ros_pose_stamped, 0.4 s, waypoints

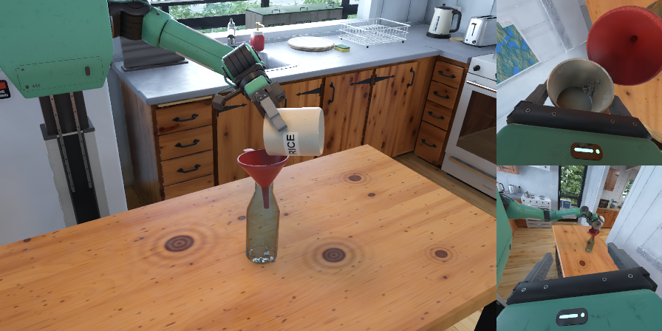R 365 -226 1465, 36 90 -22, 89 -27 35, 110. L 812 350 1267, 86 4 -50, -43 57 -70, 99. Camera 1466 -109 1646, -75 43 -50, 49 87 2
right_pose: {position: {x: 0.3653, y: -0.2259, z: 1.4646}, orientation: {x: -0.555, y: -0.550, z: -0.573, w: 0.247}}
right_gripper: {position: 0.1100}
left_pose: {position: {x: 0.8121, y: 0.3503, z: 1.2669}, orientation: {x: -0.410, y: 0.763, z: -0.214, w: 0.451}}
left_gripper: {position: 0.0992}

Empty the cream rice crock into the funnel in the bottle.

right_pose: {position: {x: 0.3651, y: -0.2260, z: 1.4646}, orientation: {x: -0.555, y: -0.550, z: -0.573, w: 0.247}}
left_pose: {position: {x: 0.8105, y: 0.3506, z: 1.2693}, orientation: {x: -0.406, y: 0.763, z: -0.213, w: 0.456}}
left_gripper: {position: 0.0892}
